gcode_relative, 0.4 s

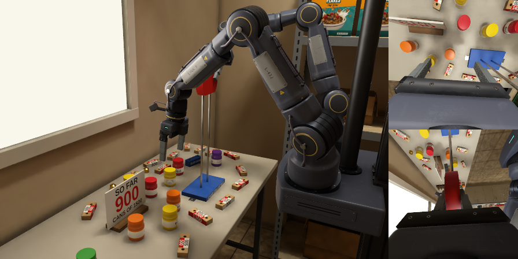R 484 -33 461, 0 67 -74, -100 -1 0, 30. L 523 191 222, 12 0 -99, 0 -100 0, 107. Base. Camera -18 1068 626, 44 -85 -30, -89 -46 1

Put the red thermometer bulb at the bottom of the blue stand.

T1 G91 G1 X0.4 Y-0.2 Z-38.3 A0.0 B0.0 C0.0 S19.9
